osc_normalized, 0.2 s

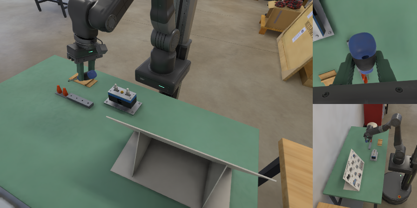R 503 -123 218, 18 -11 -98, 97 -13 20, 33. Base. Camera 852 330 612, -64 -28 -71, -46 88 7

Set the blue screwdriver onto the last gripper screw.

[-0.100, 0.202, 0.115, 0.352, -0.092, -0.095, 0.58, 0.000, 0.000, 0.000]
